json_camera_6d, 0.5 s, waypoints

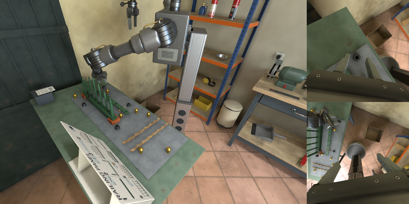R -155 -573 1097, -6 80 60, 21 -57 79, 110. L -441 -177 1264, -5 45 89, 100 3 4, 47. Base. Camera 710, 6 -80 -60
{"right": {"position": [-0.155, -0.573, 1.097], "rotation": [-0.976, -0.170, 0.136, 0.210, -0.573, 0.792], "gripper": 0.110}, "left": {"position": [-0.441, -0.177, 1.264], "rotation": [0.010, -0.893, 0.450, 0.999, 0.033, 0.043], "gripper": 0.047}, "base": [0.000, 0.000, 0.000]}

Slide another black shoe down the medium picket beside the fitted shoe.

{"right": {"position": [-0.155, -0.573, 1.097], "rotation": [-0.976, -0.170, 0.136, 0.210, -0.573, 0.792], "gripper": 0.110}, "left": {"position": [-0.444, -0.140, 1.300], "rotation": [0.010, -0.893, 0.450, 0.998, 0.034, 0.044], "gripper": 0.047}, "base": [0.000, 0.000, 0.000]}
